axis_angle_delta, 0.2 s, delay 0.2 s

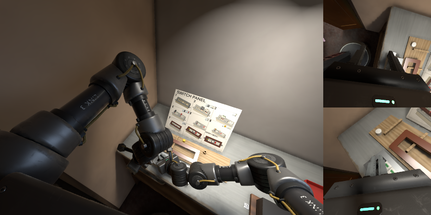R 442 118 74, 53 56 -64, 73 -69 0, 8. L 331 206 184, 9 34 -94, 97 -24 0, 64. Base. Camera 128 23 794, 68 20 -70, 28 -96 0

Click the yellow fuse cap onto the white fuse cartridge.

right position: 0.0 0.0 0.0; gripper: 2.8
left position: 0.0 0.0 0.0
base: 0.0 0.0 0.0
